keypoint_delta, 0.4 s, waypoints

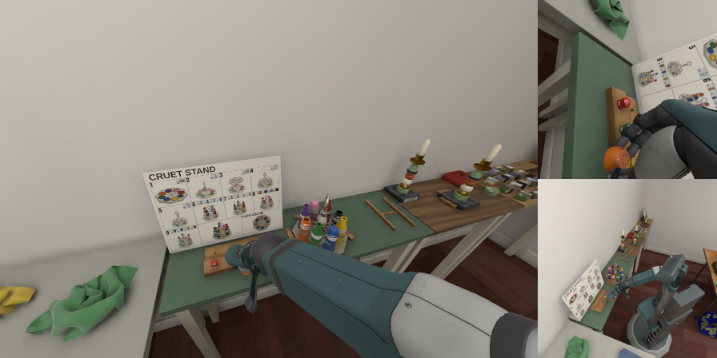R -67 510 296, 17 96 24, -86 3 50, 24, tips 15 28 124, 24 67 125, 6 67 125. Base. Camera 571, 0 55 83, 100 0 0

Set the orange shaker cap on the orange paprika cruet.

R555450554495500495525500489t501517496i499492498m500492497 B500500500
